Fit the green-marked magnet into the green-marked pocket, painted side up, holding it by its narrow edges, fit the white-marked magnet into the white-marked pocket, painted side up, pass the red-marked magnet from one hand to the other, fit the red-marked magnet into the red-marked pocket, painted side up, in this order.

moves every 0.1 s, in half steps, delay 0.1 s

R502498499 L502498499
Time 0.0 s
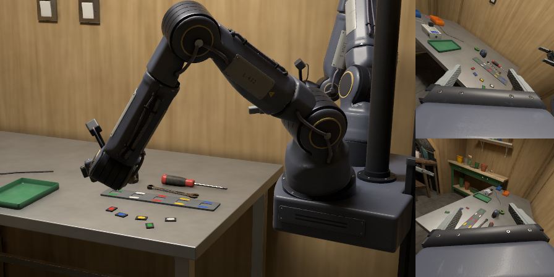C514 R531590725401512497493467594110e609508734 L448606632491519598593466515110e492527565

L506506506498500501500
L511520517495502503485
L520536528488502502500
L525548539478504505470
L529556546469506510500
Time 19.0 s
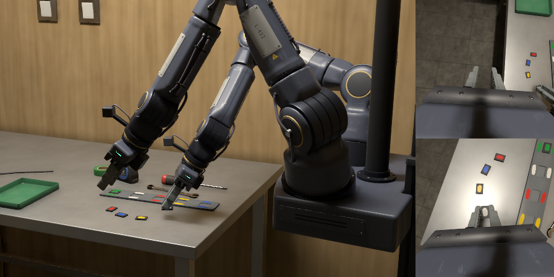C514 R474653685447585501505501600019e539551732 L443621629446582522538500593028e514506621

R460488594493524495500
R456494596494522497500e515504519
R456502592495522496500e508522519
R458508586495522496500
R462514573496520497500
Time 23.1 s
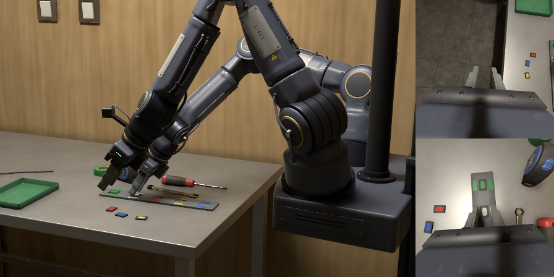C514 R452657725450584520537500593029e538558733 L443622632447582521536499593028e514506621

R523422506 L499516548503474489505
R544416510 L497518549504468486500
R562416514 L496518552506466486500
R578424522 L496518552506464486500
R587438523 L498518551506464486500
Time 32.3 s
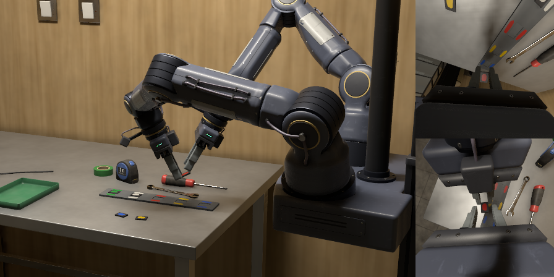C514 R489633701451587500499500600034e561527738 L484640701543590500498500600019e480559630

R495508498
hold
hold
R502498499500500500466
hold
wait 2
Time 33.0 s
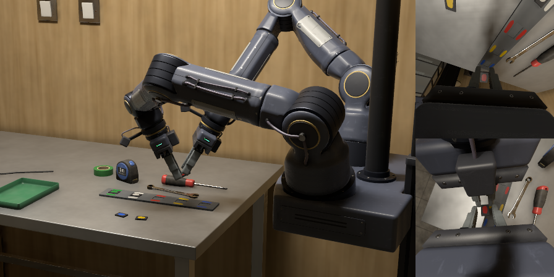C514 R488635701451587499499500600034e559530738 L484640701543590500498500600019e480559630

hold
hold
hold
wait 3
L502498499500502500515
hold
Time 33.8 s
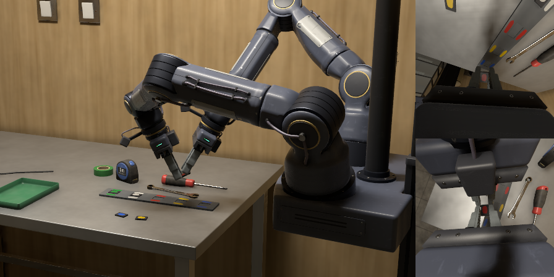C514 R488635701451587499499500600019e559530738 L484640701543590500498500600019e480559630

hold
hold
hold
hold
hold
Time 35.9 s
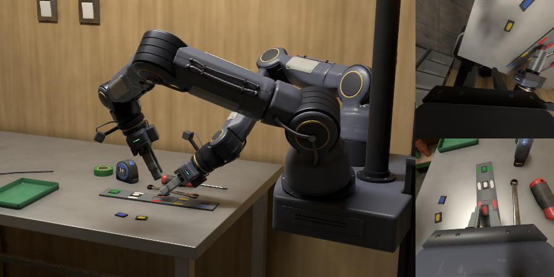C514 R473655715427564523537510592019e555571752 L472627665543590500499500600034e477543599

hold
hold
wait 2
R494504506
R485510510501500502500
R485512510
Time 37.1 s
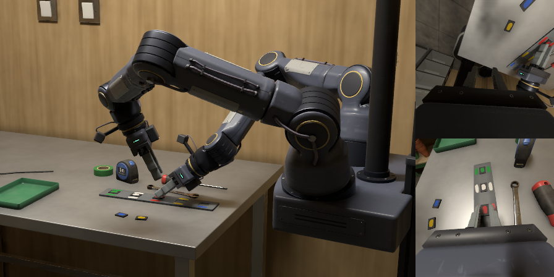C514 R470658717427564523538509592019e554573751 L472627665543590500499500600034e477544599

R501500502509500504500
R502500499514500506500
R502502499515500508500
R502502499513500507500
R502500499507500505500
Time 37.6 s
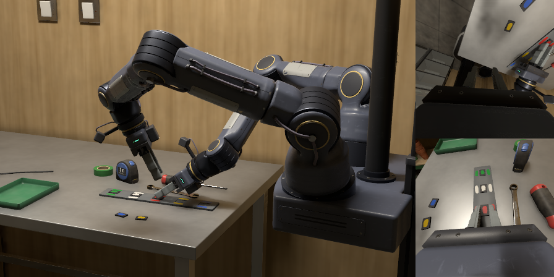C514 R469658718424558529537502593019e553576750 L472627665543590500499500600034e477544599

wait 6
R501500497
hold
R500500496500500500510
hold
hold
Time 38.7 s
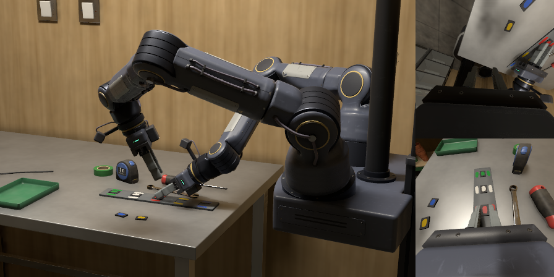C514 R469658717423556531537500593019e552578749 L472627665543590500499500600034e477544599

hold
hold
hold
R506484499
R513468500
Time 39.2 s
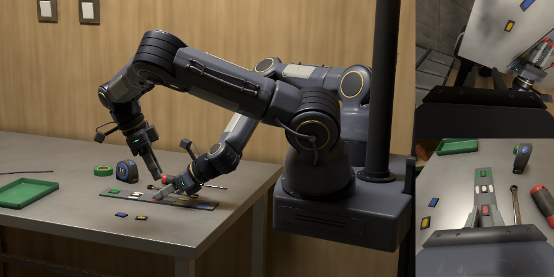C514 R469658717423556531537500593029e552578749 L472627665543590500499500600034e477544599

R522446507
R528434514
R536424524
R541420530
R539430531
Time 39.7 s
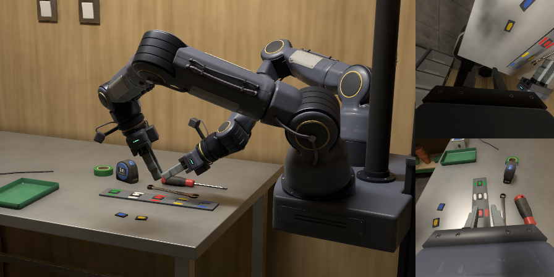C514 R476642721423556530537501593029e558565753 L472627665543590500499500600034e477544599

R531444529
R520464521
R513476511
R507490505
hold
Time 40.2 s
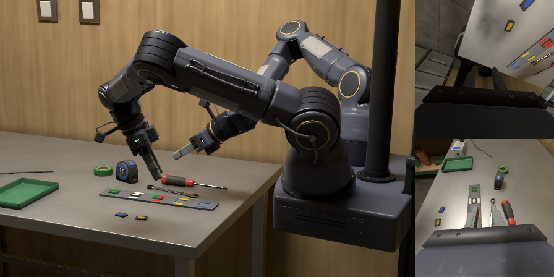C514 R483631726423556530537501593029e569552756 L472627665543590500499500600034e477544599

hold
hold
hold
hold
hold
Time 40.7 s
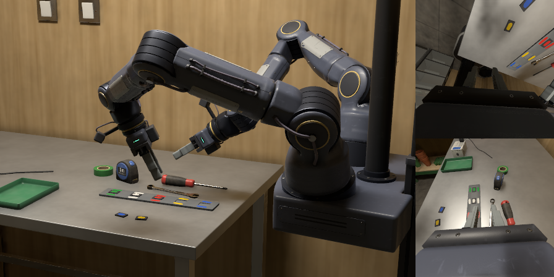C514 R483631727423556530537501593029e569552756 L472627665543590500499500600034e477544599

hold
hold
hold
hold
hold
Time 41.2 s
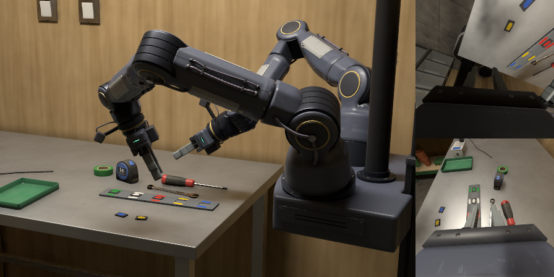C514 R483631727423556530537501593029e569552756 L472627665543590500499500600034e477544599

done
